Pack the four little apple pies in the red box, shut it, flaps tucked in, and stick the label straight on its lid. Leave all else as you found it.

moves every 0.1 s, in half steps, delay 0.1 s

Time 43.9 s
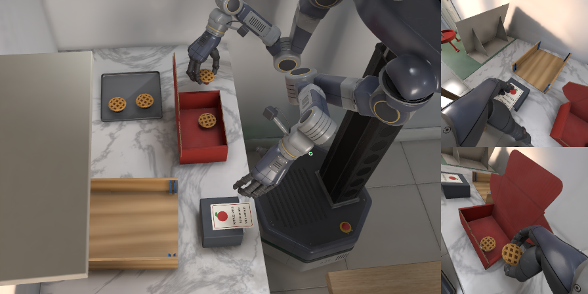C557 R506794495514598485426500433045t516517624i524577625m507577625r490541559l479540554e571798531 L533775408466584541547477585096t515512623i521394624m504394625r487393622l472396602e573767473

R515500408500466498500
R513502407498466500500t499505500m500497500
R513504407498464500500
R513504408498464500500
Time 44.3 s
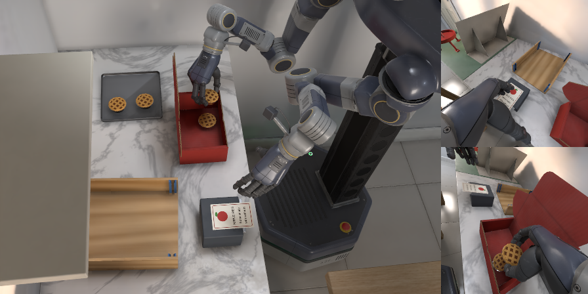C557 R508794478518598488443501418045t515517624i524577625m507577625r490541559l479540554e564796529 L533775408466584541547477585096t515512623i521394624m504394625r487393622l472396602e574767473

R512506413499468502500
R511510423500472502500e468486487
R507522451500482500500
R503530479
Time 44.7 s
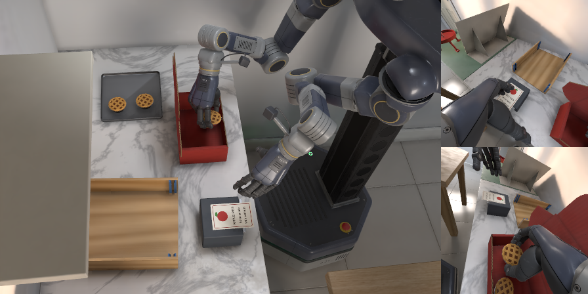C557 R510797462519598493461501408045t515517624i524577625m507577625r490541559l479540554e557794526 L533775408466584541547477585096t515512623i521394624m504394625r487393622l472396602e574767473

R503520495
R502506501498500500500
hold
hold
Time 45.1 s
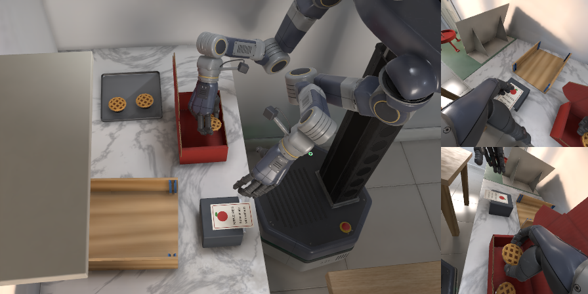C557 R510800461520598492462500408044t515517624i524577625m507577625r490541559l479540554e559794526 L533775408466584541547477585096t515512623i521394624m504394625r487393622l472396602e574767473

hold
Rt501505499i500498500
hold
R500498502
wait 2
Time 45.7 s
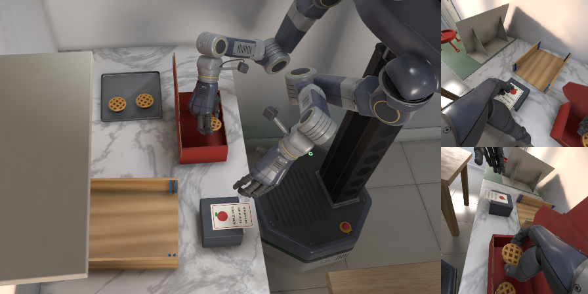C557 R510800461520598492462500408044t515518624i524577625m507577625r490541559l479540554e559794526 L533775408466584541547477585096t515512623i521394624m504394625r487393622l472396602e574767473

hold
R502516500
R502534500
R502552501
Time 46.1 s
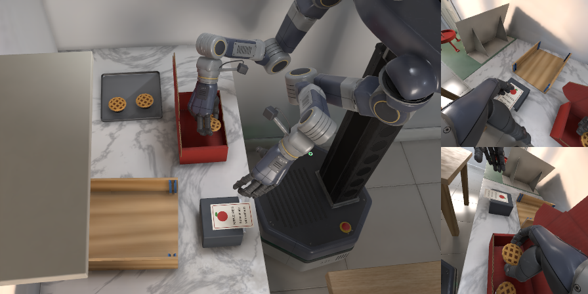C557 R510804461520598492462500408044t515518624i524577625m507577625r490541559l479540554e561795527 L533775408466584541547477585096t515512623i521394624m504394625r487393622l472396602e574767473

R502562501
R502562501
R502556500
R502548500
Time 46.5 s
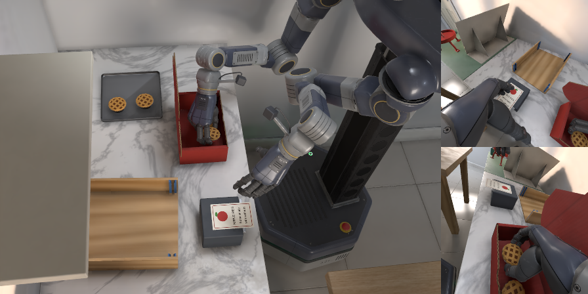C557 R510819461520598492462500408044t515518624i524577625m507577625r490541559l479540554e567797528 L533775408466584541547477585096t515512623i521394624m504394625r487393622l472396602e574767473

R502538500t501503500
R502520501t500501500i500499500m500499500
R502506501t500499500i500501500m500501500
Rt500498500i500503500m500503500
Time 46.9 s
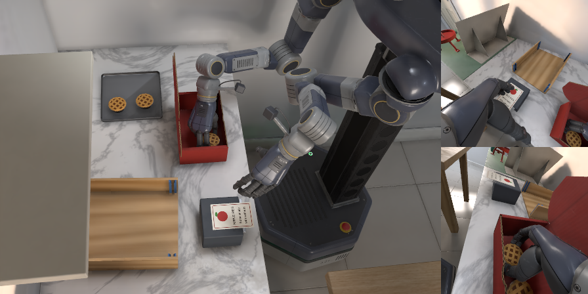C557 R510823462520598492462500408046t515517624i524577625m507577625r490541559l479540554e570798529 L533775408466584541547477585096t515512623i521394624m504394625r487393622l472396602e574767473

Rt500497500i500504500m500504500
Rt500496500i500505500m500505500
Rt500493500i500506500m500506500r500500502l500500502
hold
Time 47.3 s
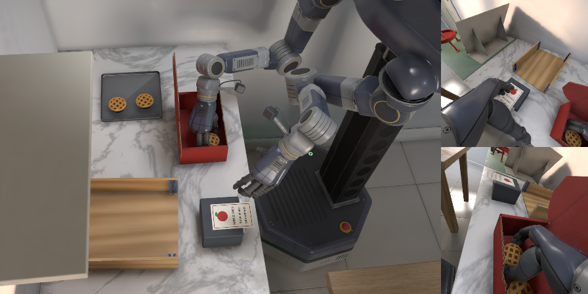C557 R510823462520598492462500408056t515512624i524583625m507583625r490541559l479540554e570798529 L533775408466584541547477585096t515512623i521394624m504394625r487393622l472396602e574767473

hold
Rt500498500r500500502l500500502
hold
Rr500500502l500500502
Rr500500502
Rl500500501
Rr500500502
